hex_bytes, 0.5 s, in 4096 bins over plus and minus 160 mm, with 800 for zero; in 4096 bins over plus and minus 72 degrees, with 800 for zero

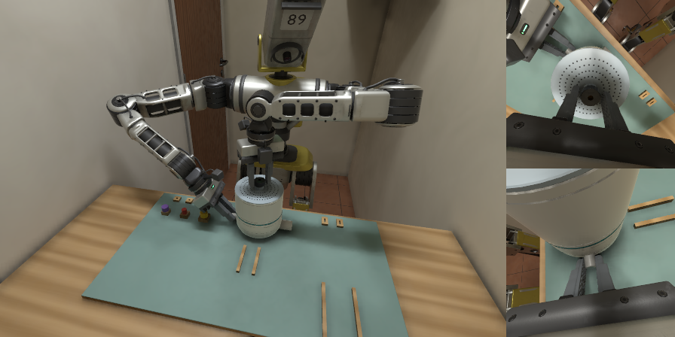R -61 544 601, 66 74 -14, -20 -1 -98, 17. L 21 404 583, 1 100 -1, 95 0 30, 37. Base. Camera 583, 0 53 85, 100 -1 0

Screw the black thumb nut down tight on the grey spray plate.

800800800800800800FFF7FD8047F880880B1C0AA9800800800
